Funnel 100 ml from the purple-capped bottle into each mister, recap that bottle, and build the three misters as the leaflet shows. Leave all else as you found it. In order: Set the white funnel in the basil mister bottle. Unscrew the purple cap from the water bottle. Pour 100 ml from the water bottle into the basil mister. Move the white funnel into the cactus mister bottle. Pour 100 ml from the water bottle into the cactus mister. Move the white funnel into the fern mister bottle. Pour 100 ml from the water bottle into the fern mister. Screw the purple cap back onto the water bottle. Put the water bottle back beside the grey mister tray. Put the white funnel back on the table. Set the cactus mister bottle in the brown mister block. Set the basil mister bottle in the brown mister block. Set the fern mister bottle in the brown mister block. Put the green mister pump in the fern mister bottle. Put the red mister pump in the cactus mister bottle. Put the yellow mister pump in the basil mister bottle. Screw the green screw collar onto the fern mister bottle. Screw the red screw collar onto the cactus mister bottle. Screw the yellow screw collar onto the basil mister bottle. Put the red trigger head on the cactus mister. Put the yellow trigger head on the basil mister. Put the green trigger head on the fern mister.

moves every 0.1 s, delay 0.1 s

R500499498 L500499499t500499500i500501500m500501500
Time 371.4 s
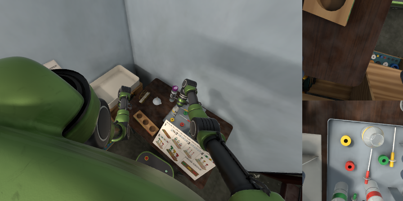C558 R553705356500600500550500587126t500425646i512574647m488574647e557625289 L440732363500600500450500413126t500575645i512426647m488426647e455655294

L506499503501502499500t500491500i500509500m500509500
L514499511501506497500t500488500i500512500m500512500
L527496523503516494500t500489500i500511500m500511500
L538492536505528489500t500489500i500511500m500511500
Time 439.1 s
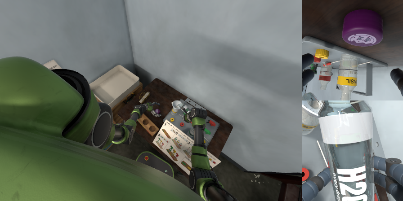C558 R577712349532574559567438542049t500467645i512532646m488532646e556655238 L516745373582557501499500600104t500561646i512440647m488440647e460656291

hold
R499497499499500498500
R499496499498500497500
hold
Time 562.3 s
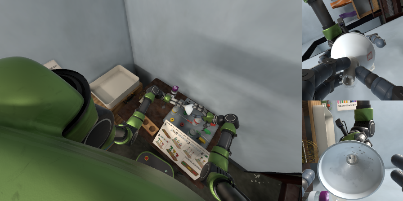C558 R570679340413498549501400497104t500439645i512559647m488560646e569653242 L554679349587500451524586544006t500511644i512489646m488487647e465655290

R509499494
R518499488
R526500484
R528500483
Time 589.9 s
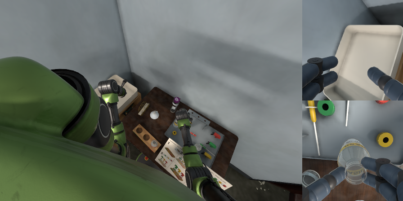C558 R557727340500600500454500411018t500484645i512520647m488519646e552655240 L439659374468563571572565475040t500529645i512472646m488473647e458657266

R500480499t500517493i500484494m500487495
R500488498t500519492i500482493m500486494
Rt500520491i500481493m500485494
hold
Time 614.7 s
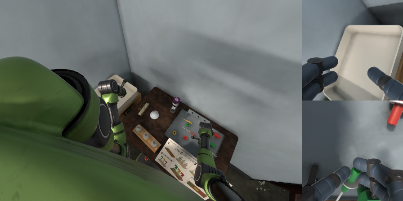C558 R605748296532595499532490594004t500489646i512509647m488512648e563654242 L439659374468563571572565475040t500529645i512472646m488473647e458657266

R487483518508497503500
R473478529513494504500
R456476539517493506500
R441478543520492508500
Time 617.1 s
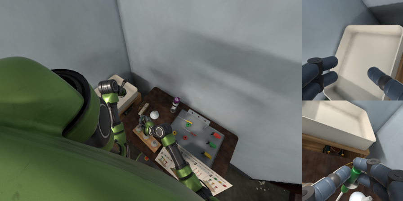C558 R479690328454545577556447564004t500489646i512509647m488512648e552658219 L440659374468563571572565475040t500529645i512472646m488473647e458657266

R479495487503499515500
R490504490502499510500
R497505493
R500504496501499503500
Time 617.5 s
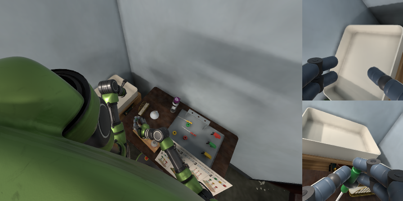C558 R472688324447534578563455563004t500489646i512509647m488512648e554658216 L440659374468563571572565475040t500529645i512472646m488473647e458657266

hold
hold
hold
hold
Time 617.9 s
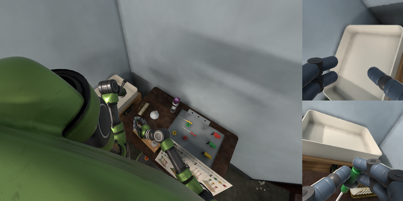C558 R472688324446533578563455563004t500489646i512509647m488512648e554658216 L440659374468563571572565475040t500529645i512472646m488473647e458657266

R500503498
R500508498
R499518498
R499527498
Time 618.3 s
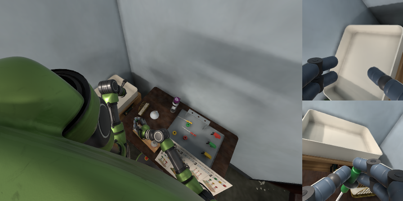C558 R472690324446533578563455563004t500489646i512509647m488512648e554658216 L440659374468563571572565475040t500529645i512472646m488473647e458657266

R499534498
R500540498
R501543498
R501543498
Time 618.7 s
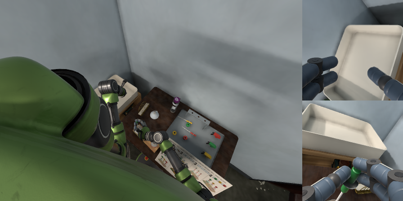C558 R471702324446533578563455563004t500489646i512509647m488512648e553658217 L440659374468563571572565475040t500529645i512472646m488473647e458657266

R501539499
R501534499
R500528498
R500524499
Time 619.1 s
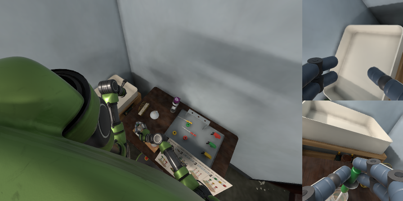C558 R472714324446533578564455563004t500489646i512509647m488512648e551658220 L440659374468563571572565475040t500529645i512472646m488473647e458657266

R500521498
R501520499
R501517498
R500512499t500504499m500494498
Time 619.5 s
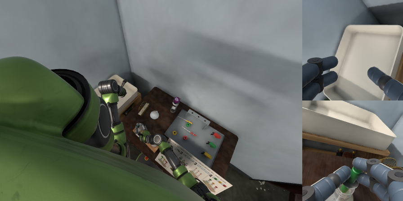C558 R472720324446533578563455563004t500489646i512509647m488512648e550658222 L440659374468563571572565475040t500529645i512472646m488473647e458657266

R500507499t500501500i500499500m500498500
Rt500499500i500501500m500501500
Rt500498500i500503500m500502500
Rt500497500i500504500m500503500
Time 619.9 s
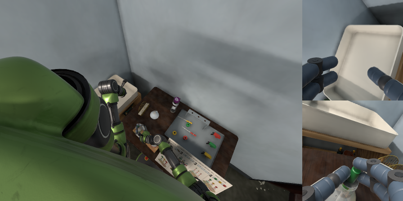C558 R472722324446533578563455563007t500488646i512510647m488514648e550657223 L440659374468563571572565475040t500529645i512472646m488473647e458657266

Rt500496500i500505500m500504500
Rt500493500i500510500m500507499
Rm500504499
Rt500496499i500505499
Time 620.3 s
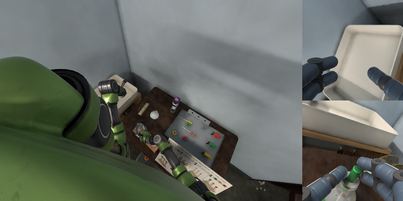C558 R472722324446533578563455563018t500483646i512517647m488518647e550657224 L440659374468563571572565475040t500529645i512472646m488473647e458657266

hold
Ri500499500
hold
hold
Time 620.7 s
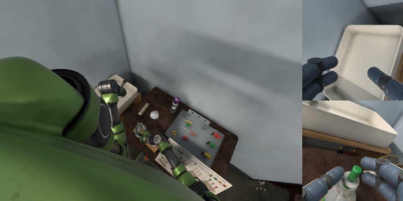C558 R472722324446533578563455563022t500480645i512519647m488519647e550657224 L440659374468563571572565475040t500529645i512472646m488473647e458657266

R503497494
R507493489t500497500i500503499m500503499
R512489483i500503499
R517484482499503501500i500503500m500502500
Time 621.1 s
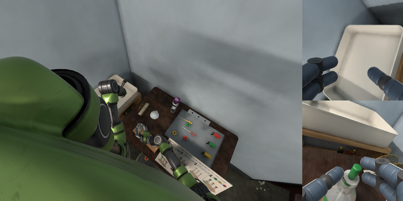C558 R473722322446533578563455563024t500479645i512520646m488520647e551658222 L440660374468563571572565475040t500529645i512472646m488473647e458657266

R526480490495510503500
R536475502489519507500
R548474518484529511500
R558475530480536515500
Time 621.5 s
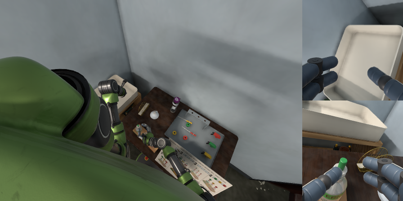C558 R483714321457538582575465556028t500477645i512522647m488522647e556657212 L440659374468563571572565475040t500529645i512472646m488473647e458657266

R565481535478540518500
R570486536477542520500
R572494533477542522500
R574500529478542523500
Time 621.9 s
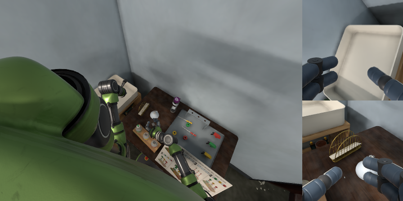C558 R502710331481551584595489528028t500477645i512522647m488522647e556657210 L440659374468563571572565475040t500529645i512472646m488473647e458657266

R575507524478541525500
R576512519478541526500
R577517514479540527500
R578521510479540528500
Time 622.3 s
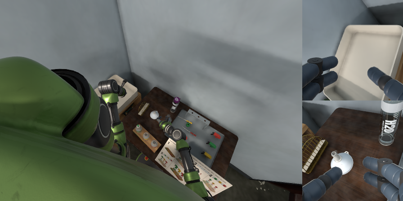C558 R529713340501571570595520478028t500477645i512522647m488522647e553657213 L440659374468563571572565475040t500529645i512472646m488473647e458657266

R579525504479539529500
R581528499480539530500
R582530494480538530500
R583533488480538530500
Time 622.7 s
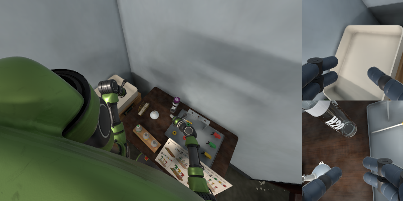C558 R554722340501586551568537436028t500477645i512522647m488522647e553658218 L440659374468563571572565475040t500529645i512472646m488473647e458657266

R583534483480537530500
R582535476479536530500
R581534470479534530500
R578533464478533530500
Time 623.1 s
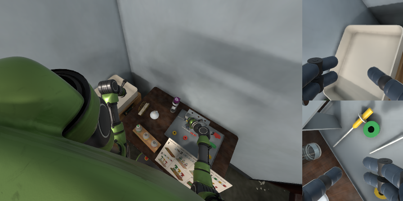C558 R579733334487593533525535410028t500477645i512522647m488522647e556657226 L439659374468563571572565475040t500529645i512472646m488473647e458657266

R573531458477532529500
R564529455477531529500
R548526457479527526500
R531524463482523522500
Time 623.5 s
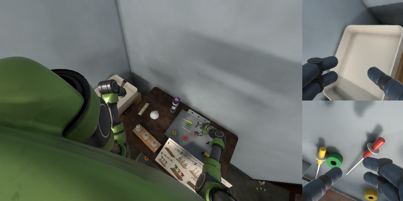C558 R599742321465592519484514402028t500477645i512522647m488522647e566655234 L439659374468563571572565475040t500529645i512472646m488473647e458657266

R513521474487517516500
R502517484492512510500
R497511492496507505500
hold
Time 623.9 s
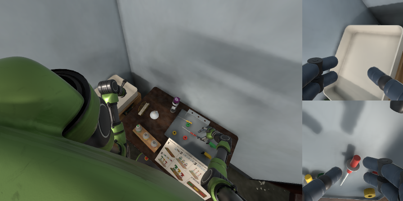C558 R602748314455588515468500405028t500477645i512522647m488522647e570654236 L439659374468563571572565475040t500529645i512472646m488473647e458657266

hold
hold
hold
R498504500
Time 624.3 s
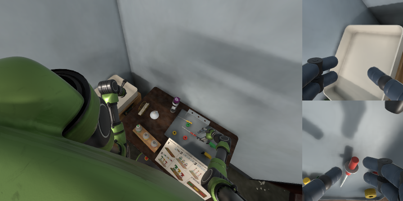C558 R602749314454588515467499406028t500477645i512522647m488522647e570654236 L439659374468563571572565475040t500529645i512472646m488473647e458657266

R495509501500499500500
R491516502
R490520502
R490518502
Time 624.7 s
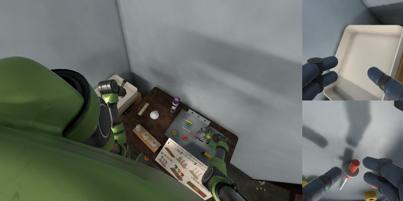C558 R600752315454588515468499405028t500477645i512522647m488522647e571654238 L439659374468563571572565475040t500529645i512472646m488473647e458657266

R493513501
R495507500
hold
hold
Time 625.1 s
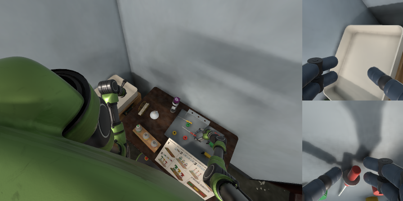C558 R598756315454588515468499405028t500477645i512522646m488522647e573653241 L439659374468563571572565475040t500529645i512472646m488473647e458657266

Rt500504500i500497501m500495500
Rt500505500i500496501m500494500
hold
Rt500505500i500495500m500494500
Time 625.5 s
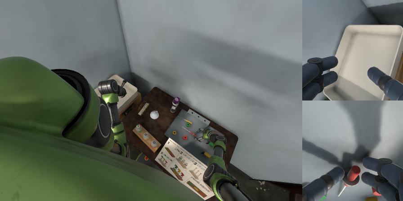C558 R599756316454588514468499405022t500481645i512522646m488518647e573652241 L439659374468563571572565475040t500529645i512472646m488473647e458657266

Rt500505500i500495500m500494500
Ri500495500m500494500
Rt500505500i500495500m500494500
Rt500505500m500494499
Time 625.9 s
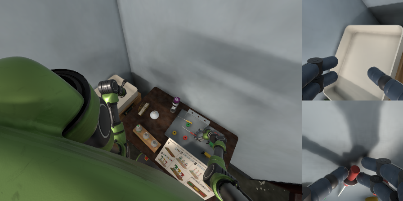C558 R599756316454588514468498405013t500486645i512520646m488511647e573652241 L440659374468563571572565475040t500529645i512472646m488473647e458657266

Rt500500501i500495500m500499499
Rt500499500i500498500
Rt500504498m500495498
Rt500506497i500498499
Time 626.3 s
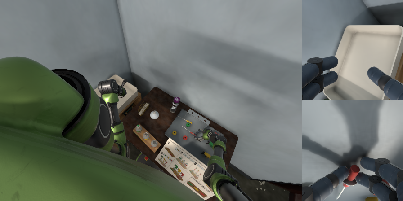C558 R599756316454588514468498405011t500487646i512519646m488510647e573652241 L440659374468563571572565475040t500529645i512472646m488473647e458657266

R499501499
R499494499i500497500
R500487499t500504499m500494498
R500480500t500503499i500499500
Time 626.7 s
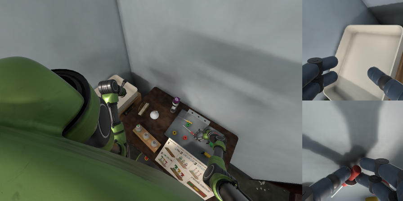C558 R598755315454588514468499405008t500489645i512517646m488511647e573653240 L439659374468563571572565475040t500529645i512472646m488473647e458657266

R500478499t500502500m500495498
R499482499
hold
Rt500503499
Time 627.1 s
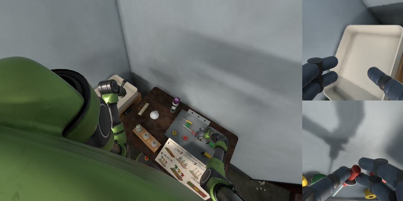C558 R598749315454588515468499405008t500488646i512516646m488510647e569654236 L439659374468563571572565475040t500529645i512472646m488473647e458657266

hold
hold
hold
R497493500500496498500
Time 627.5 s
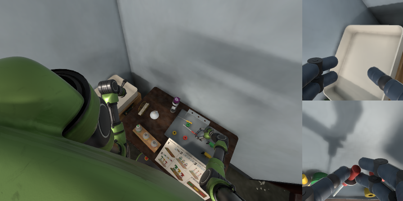C558 R598749315454588515468499405008t500488645i512516646m488510647e568654236 L439659374468563571572565475040t500529645i512472646m488473647e458657266

R493486502500492494500
R481478505501481487500
R468473507502471480500
R456470509504462474500
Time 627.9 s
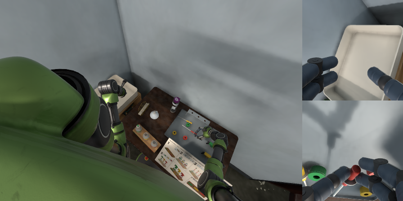C558 R595745316460591510479501402008t500488645i512517646m488510647e566655234 L439659374468563571572565475040t500529645i512472646m488473647e458657266

R448470509506458471500
R443470507508456470500
R439470506509456471500
R436468503511455472500
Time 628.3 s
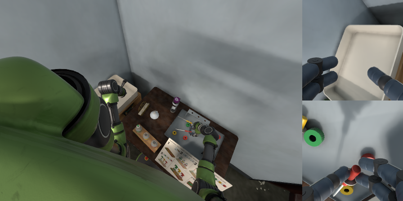C558 R580736319488599504525507403008t500488645i512517646m488510647e557657226 L439659374468563571572565475040t500529645i512472646m488473647e458657266

R434465501512455472500
R432461498514455473500t500504498
R429457495515455473500i500499500
R427453491516455474500m500495498
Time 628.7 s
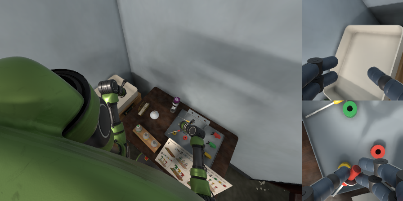C558 R557723320517596520574501432008t500489645i512516646m488510647e552657211 L440659374468563571572565475040t500529645i512472646m488473647e458657266

R425450486517455475500m500494498
R425448480518456477500
R427446475519458479500
R429446469520459481500
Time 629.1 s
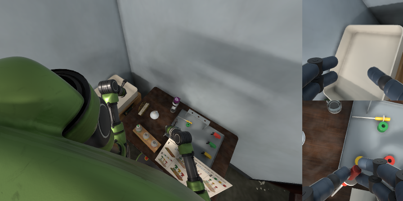C558 R537709316526586545594489468007t500489645i512516646m488510647e555656202 L440659374468563571572565475040t500529645i512472646m488473647e458657266

R432446464521460482500
R437450458521461484500
R443456454521463486500
R454470456519467489500
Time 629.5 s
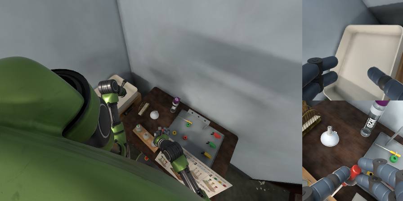C558 R516692306516568572596472505007t500489645i512516646m488510647e566653194 L440659374468563571572565475040t500529645i512472646m488473647e458657266

R466484461516472491500
R480498472512480494500
R490505481508487496500
R496507490t500502499i500501500m500495498
